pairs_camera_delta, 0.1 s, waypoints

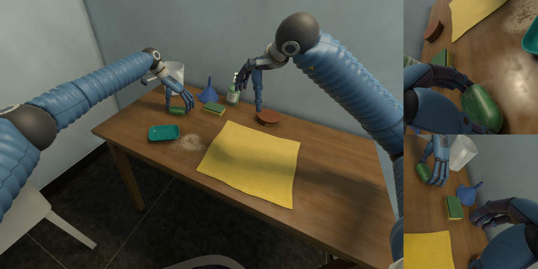R 154 -123 604, -4 74 68, -30 -65 69, 116, tips 15 -27 139, 23 111 142, 6 111 142, -11 111 137. L -132 -129 869, -9 72 68, -98 -17 5, 83, tips 14 -8 148, 23 -105 143, 6 -107 146, -13 -130 133. Camera 1288, 4 -73 -68

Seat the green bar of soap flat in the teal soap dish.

R: position x=+0 y=+0 z=+0 rotation rx=+0.1 ry=+0.0 rz=+0.0 | L: position x=-1 y=+1 z=+0 grip=-16 thumb thumb_x=+1 thumb_y=-5 thumb_z=+1 index index_x=+0 index_y=+11 index_z=+2 middle middle_x=+0 middle_y=+5 middle_z=-1 ring ring_x=+0 ring_y=+0 ring_z=+0
